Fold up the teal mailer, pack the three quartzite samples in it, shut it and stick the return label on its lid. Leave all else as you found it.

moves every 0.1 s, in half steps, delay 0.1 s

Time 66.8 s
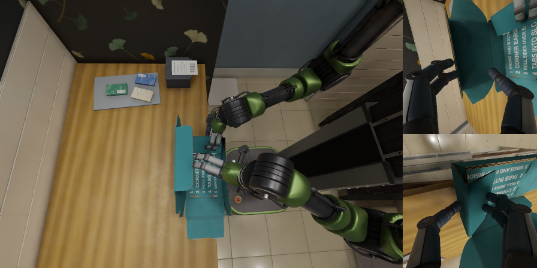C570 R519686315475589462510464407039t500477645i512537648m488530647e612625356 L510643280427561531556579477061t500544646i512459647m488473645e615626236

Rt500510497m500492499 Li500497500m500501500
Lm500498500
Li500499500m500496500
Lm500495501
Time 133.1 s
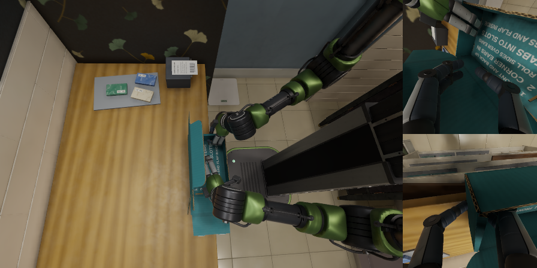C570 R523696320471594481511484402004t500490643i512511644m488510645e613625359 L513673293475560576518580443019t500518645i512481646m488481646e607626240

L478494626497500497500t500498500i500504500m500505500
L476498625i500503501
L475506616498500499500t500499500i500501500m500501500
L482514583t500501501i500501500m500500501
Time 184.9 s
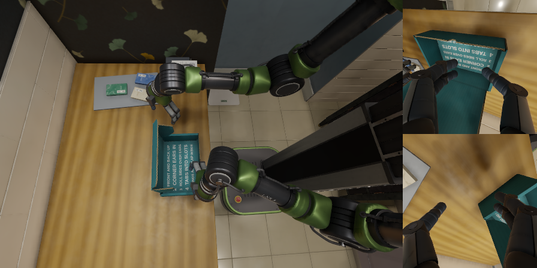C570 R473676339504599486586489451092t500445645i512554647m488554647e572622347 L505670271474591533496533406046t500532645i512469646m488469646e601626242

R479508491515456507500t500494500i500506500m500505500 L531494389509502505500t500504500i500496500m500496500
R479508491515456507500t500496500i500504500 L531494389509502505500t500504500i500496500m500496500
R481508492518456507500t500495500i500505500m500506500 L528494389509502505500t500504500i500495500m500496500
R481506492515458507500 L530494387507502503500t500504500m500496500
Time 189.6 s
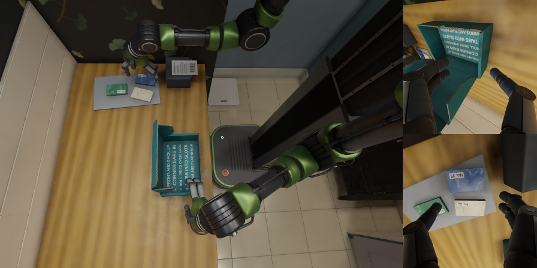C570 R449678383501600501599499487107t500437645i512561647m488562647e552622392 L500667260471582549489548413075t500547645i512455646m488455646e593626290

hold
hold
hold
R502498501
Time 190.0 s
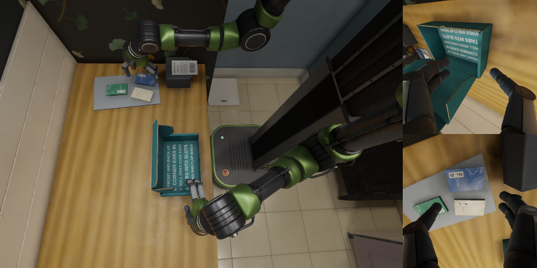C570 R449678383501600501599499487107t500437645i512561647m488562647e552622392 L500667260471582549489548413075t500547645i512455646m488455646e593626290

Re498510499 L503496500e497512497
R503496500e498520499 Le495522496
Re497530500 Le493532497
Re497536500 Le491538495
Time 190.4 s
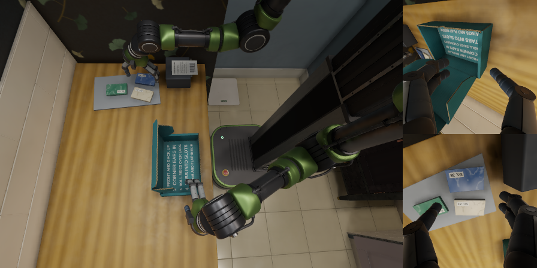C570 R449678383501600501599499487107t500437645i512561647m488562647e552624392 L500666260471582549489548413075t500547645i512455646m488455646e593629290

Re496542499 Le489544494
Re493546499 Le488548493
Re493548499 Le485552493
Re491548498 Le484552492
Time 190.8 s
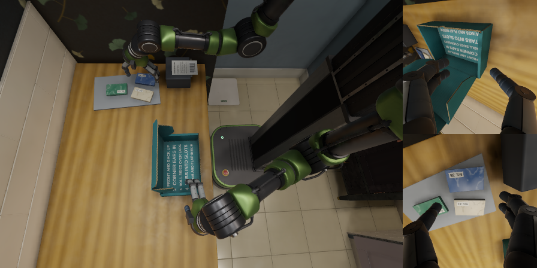C570 R449678383501600501599499487107t500437645i512561647m488562647e551632392 L500666260471582549489548413075t500547645i512455646m488455646e591636289

Re490548500 Le482552491
Re490544500 Le482548491
Re490540500 L502500501e484544492
R502500501e490532500 Le484536492
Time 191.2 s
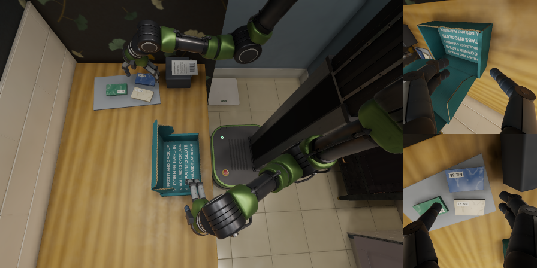C570 R449678383501600501599499487107t500437645i512561647m488562647e550640392 L500667260471582549489548413075t500547645i512455646m488455646e588645287

Re491526498 L502500501e488528493
Le491520495
hold
hold
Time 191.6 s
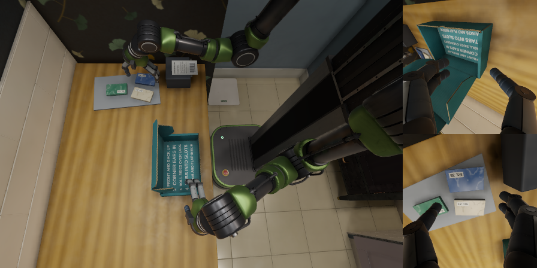C570 R449678383501600501599499487107t500437645i512561647m488562647e549643392 L500667260471582549489548413075t500547645i512455646m488455646e587649286

hold
R502504504t500501500
R500530528t500503501i500499500m500499500
R498560553t500507502i500495501m500495501
R499582556497500500500t500501500i500499500m500500499
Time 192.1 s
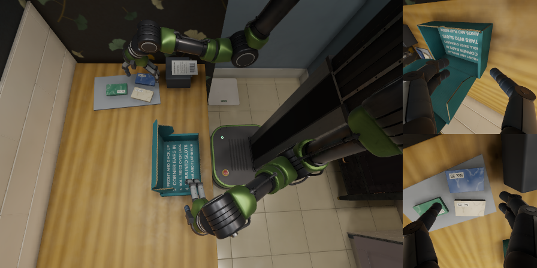C570 R449681385501600501599499487105t500439646i512561647m488561647e550643393 L500667260471582549489548413075t500547645i512455646m488455646e587649286

R500586541t500507501i500495501m500495501
R501566521t500499499i500499499m500499499
R501542508t500504500i500497500m500496500
Rt500513500i500490501m500489501
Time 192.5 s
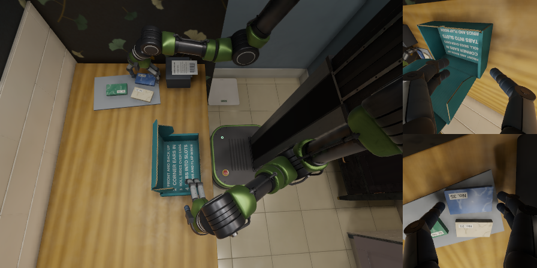C570 R448694392501600499599499487097t500443646i512557647m488557647e551644394 L500667260471582549489548413075t500547645i512455646m488455646e587649286

R503508500t500502500i500498500m500498500
Rt500496499i500502499m500502499
Rt500495499i500501499m500501499
Rt500496499
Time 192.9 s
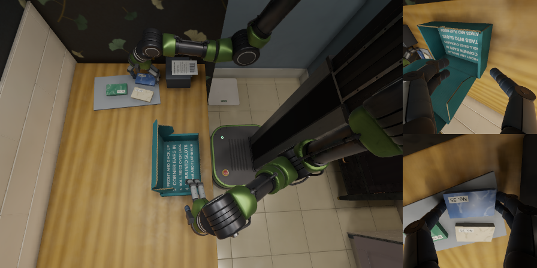C570 R448694392500600500599500487092t500445646i512555647m488554647e551644394 L500667260471582549489548413075t500547645i512455646m488455646e587649286

hold
Rt500503500i500498500m500496500
Rt500511501i500493501m500491501
Rt500518500i500488500m500486501
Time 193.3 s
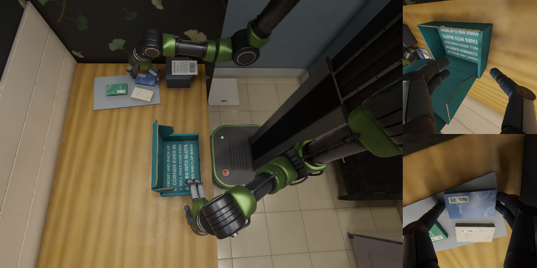C570 R448695392500600500599500487092t500445645i512555647m488554646e551644395 L500667260471582549489548413075t500547645i512455646m488455646e587649286

Rt500516500
Rt500518499i500484500m500484500
Rt500514500i500486501m500486501
Rt500521499i500480500m500480500
hold
Rt500525498i500476499m500476499
hold
R502502501
R502496501
R502474501t500523498i500478499m500477499
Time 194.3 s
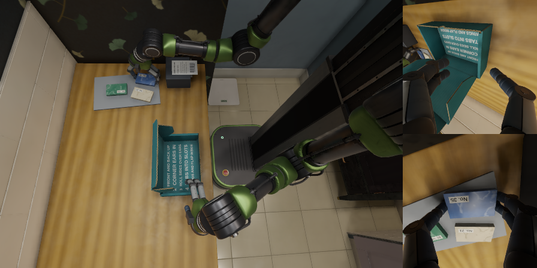C570 R448694392500600500599500487084t500451645i512553647m488552646e551644394 L500667260471582549489548413075t500547645i512455646m488455646e587649286

R502442501
R500430500
R503446500t500522498i500481499m500479499
Rt500521498
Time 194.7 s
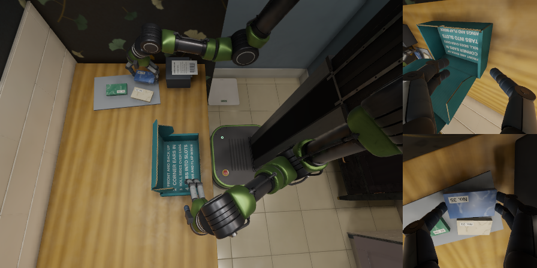C570 R448686392501600500599499487084t500451645i512552647m488552646e551644394 L500667260471582549489548413075t500547645i512455646m488455646e587649286

Ri500482499
Rt500520499m500480500
Ri500483500m500481500
R504494498500502500500t500519499i500484500
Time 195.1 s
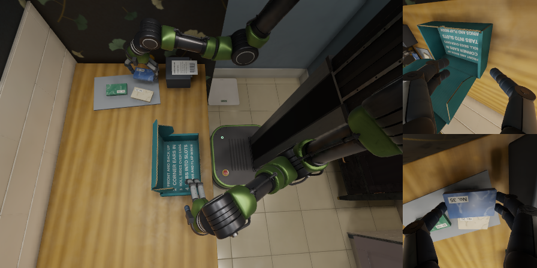C570 R448685392501600500599499487084t500450645i512552647m488551646e550644394 L500667260471582549489548413075t500547645i512455646m488455646e587649286

R515470494494514501500m500482500
R529444487487528503500t500520499
R538424482482538503500
R542420477482540503500
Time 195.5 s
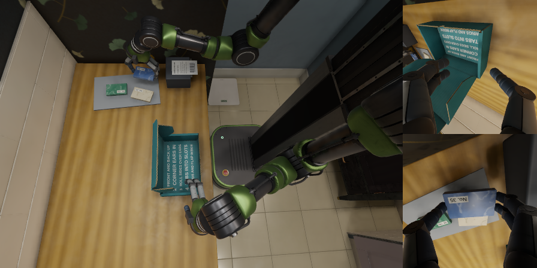C570 R451678390499600494597499474084t500450645i512552647m488551646e552644394 L500667260471582549489548413075t500547645i512455646m488455646e587649286

R553432463485538503500
R566450448489534501500
R582472427494528501500
R592486415497522500500
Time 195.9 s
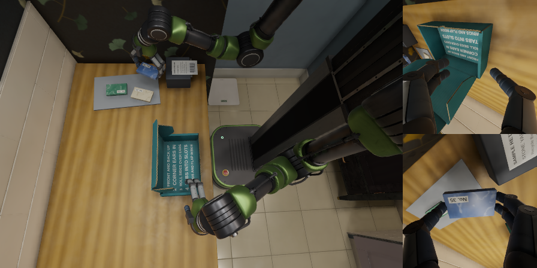C570 R461668382496599487589498455084t500450645i512552647m488551646e559646393 L500667260471582549489548413075t500547645i512455646m488455646e587649286

R600494406498520499500
R603498405498518499500
R603498405500518500500
R603500405500518500500
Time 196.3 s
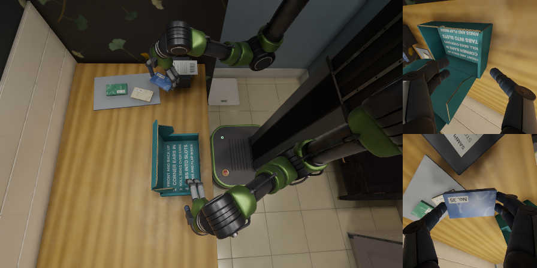C570 R478668366494599487584498445084t500450645i512552647m488551646e570648392 L500667260471582549489548413075t500547645i512455646m488455646e587649286

R601498404500518500500
R599498403498518499500
R592498399498516499500
R579500394498512499500
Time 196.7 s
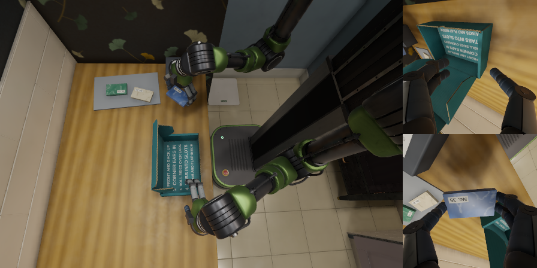C570 R493668352492599488578498437084t500450645i512552647m488551646e576649392 L500667260471582549489548413075t500547645i512455646m488455646e587649286

R555502382500504497500
R532504372500496497500
R516504363498492499500
R507504361498490499500
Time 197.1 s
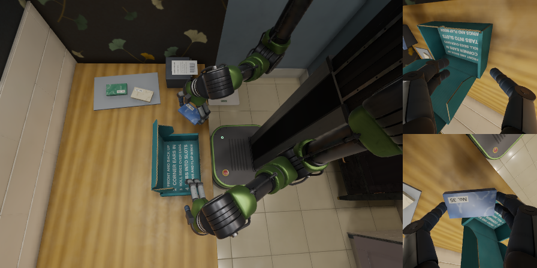C570 R502669332493599488576498436084t500450645i512552647m488551646e571648385 L500667260471582549489548413075t500547645i512455646m488455646e587649286

R497506364498490499500
R486510368498490499500
R466518377498492499500
R448528386500492500500
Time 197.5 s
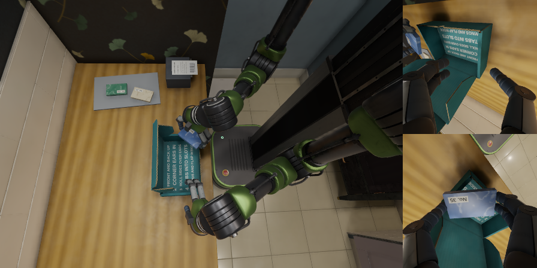C570 R501670309494599488580498440084t500450645i512552647m488551646e563643370 L500667260471582549489548413075t500547645i512455646m488455646e587649286

R443550408507494495500
R450574428515496491500
R466598457519498490500
R479610478515498491500
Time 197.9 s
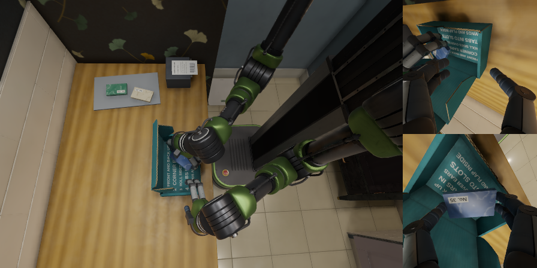C570 R492680293498600494582498442084t500450645i512552647m488551646e554636356 L500667260471582549489548413075t500547645i512455646m488455646e587649286

R491590495509500495500
R497560503
R500532503500500500500
R502518504t500515500i500487500m500486500
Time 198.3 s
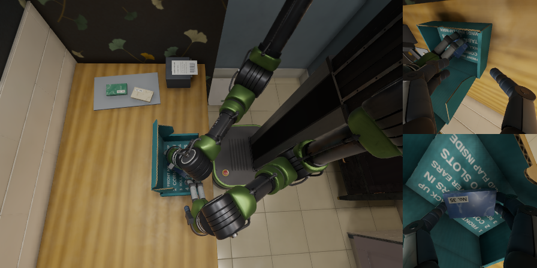C570 R490694291501600500582499442084t500450645i512552647m488551646e552633353 L500667260471582549489548413075t500547645i512455646m488455646e587649286

Rt500505500i500496500m500495500
Rt500499500i500501500m500501500
Rt500498500i500502500m500502500
Rt500498500i500502500m500502500
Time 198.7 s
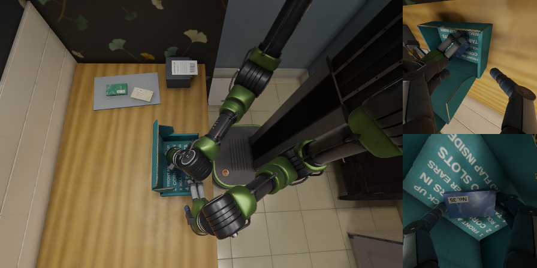C570 R490696291501600499582499442088t500448645i512553646m488553646e552633353 L500667260471582549489548413075t500547645i512455646m488455646e587649286

Rt500499500
Rt500496500i500504500m500504500
Rt500494500i500505500m500503500
Rt500494500i500505500m500501500
R502500501i500504500
Rt500496500i500504500m500501500
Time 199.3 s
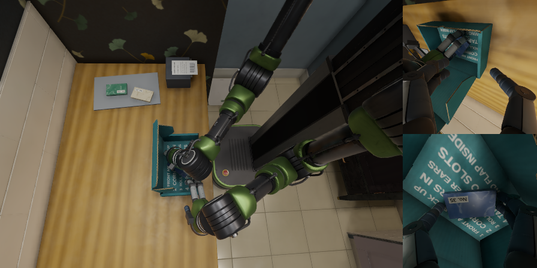C570 R490696291501600499582499442100t500441645i512560647m488556646e552634353 L500667260471582549489548413075t500547645i512455646m488455646e587649286

Ri500504500
Ri500501500
Ri500497500m500502500
Rt500503501i500498501m500499501
Rt500508501i500496501m500496501
Rt500511501i500494501m500493501
Rt500511501i500493501m500492501
Rt500507500m500495500
